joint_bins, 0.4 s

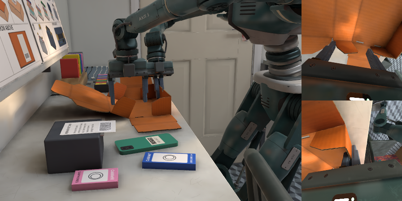R joints 75 40 -100 110 -100 55 -21, 392 -63 29, -1 37 -93, -100 -2 0, 3. L joints 90 21 -108 78 94 -72 -33, 521 95 64, 0 0 -100, -100 -3 1, 88. Torso joints 393. Base. Camera 612 1005 302, -17 -95 -26, -98 18 -3

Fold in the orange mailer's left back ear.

128 128 128 128 128 128 128 0 138 138 123 159 127 131 147 177 128 128 128 128
